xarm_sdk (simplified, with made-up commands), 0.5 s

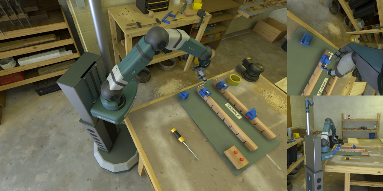R 549 387 197, 57 -30 -77, -27 82 -51, 42, tips 15 18 125, 21 75 126, 4 75 125. Base. Camera 345 -388 915, -16 56 -81, 94 34 5
arm.set_servo_cartesian([549.0, 386.5, 197.0, -146.4, 22.6, -147.7])
arm.set_gripper_position(372)
arm.move_thumb(15.2, 18.4, 124.6)
arm.move_index(20.8, 75.4, 125.7)
arm.move_middle(4.2, 75.5, 125.4)
base.move(0.0, 0.0, 0.0)

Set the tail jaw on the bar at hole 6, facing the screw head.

arm.set_servo_cartesian([506.9, 361.3, 186.1, -136.4, 10.5, -105.2])
arm.set_gripper_position(519)
arm.move_thumb(15.3, 10.0, 124.6)
arm.move_index(20.8, 83.5, 125.7)
arm.move_middle(4.2, 83.6, 125.3)
